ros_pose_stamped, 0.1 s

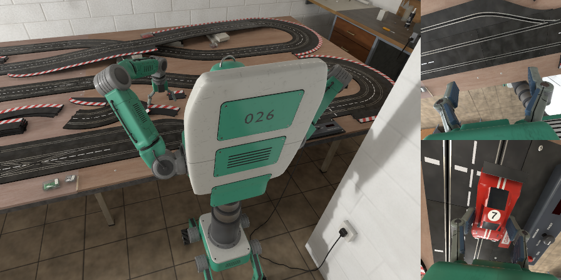R 427 -717 58, -1 -5 -100, -100 -2 2, 59. L 470 218 268, 0 0 -100, 0 -100 0, 116. Base. Camera -719 332 1080, 70 -23 -68, -29 -96 2
right_pose: {position: {x: 0.4268, y: -0.7165, z: 0.0577}, orientation: {x: 0.714, y: -0.700, z: 0.013, w: 0.024}}
right_gripper: {position: 0.0589}
left_pose: {position: {x: 0.4705, y: 0.2184, z: 0.2680}, orientation: {x: -1.000, y: 0.000, z: 0.001, w: 0.001}}
left_gripper: {position: 0.1160}
base: {forward: 0.0000, left: 0.0000, turn_left: 0.000}

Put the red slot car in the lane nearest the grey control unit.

right_pose: {position: {x: 0.4273, y: -0.7196, z: 0.0561}, orientation: {x: 0.713, y: -0.701, z: 0.016, w: 0.024}}
right_gripper: {position: 0.0492}
left_pose: {position: {x: 0.4705, y: 0.2186, z: 0.2681}, orientation: {x: -1.000, y: 0.000, z: 0.001, w: 0.000}}
base: {forward: 0.0000, left: -0.0001, turn_left: 0.000}
